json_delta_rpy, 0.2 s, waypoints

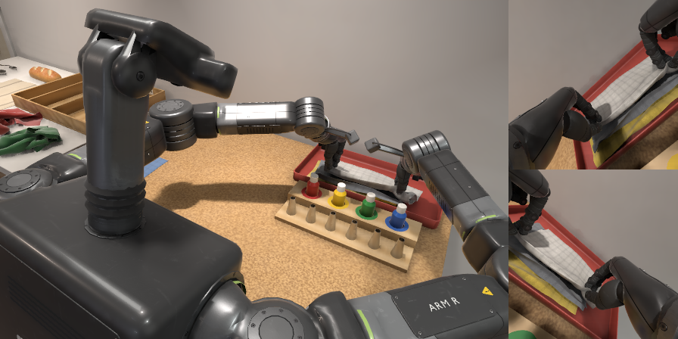R 702 -250 855, 14 2 -99, 98 13 14, 0, tips 15 37 125, 24 51 126, 7 51 126, -10 43 56, -22 42 51. L 705 -66 859, 14 -2 -99, -98 15 -14, 0, tips 15 -33 125, 23 -47 124, 7 -45 124, -10 -43 56, -22 -42 51. Base. Camera -103 -303 1380, 71 43 -56, 53 -85 3

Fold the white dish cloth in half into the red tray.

{"right": {"position": {"x": -10.2, "y": -0.2, "z": -7.1}, "rotation": {"roll": -0.2, "pitch": 2.3, "yaw": 0.0}, "thumb": {"thumb_x": 1.9, "thumb_y": 19.5, "thumb_z": -7.2}, "index": {"index_x": -2.9, "index_y": -8.8, "index_z": -3.2}, "middle": {"middle_x": -1.6, "middle_y": -9.5, "middle_z": -5.0}, "ring": {"ring_x": -0.1, "ring_y": 0.3, "ring_z": -0.2}, "little": {"little_x": 0.7, "little_y": -0.9, "little_z": 0.7}}, "left": {"position": {"x": -9.2, "y": 0.5, "z": -7.8}, "rotation": {"roll": 0.0, "pitch": 0.6, "yaw": 0.0}, "thumb": {"thumb_x": 2.0, "thumb_y": -20.0, "thumb_z": -7.0}, "index": {"index_x": -2.3, "index_y": 7.9, "index_z": -3.3}, "middle": {"middle_x": -2.3, "middle_y": 7.4, "middle_z": -4.2}, "ring": {"ring_x": -0.1, "ring_y": -0.3, "ring_z": -0.2}, "little": {"little_x": 0.7, "little_y": 0.9, "little_z": 0.8}}}
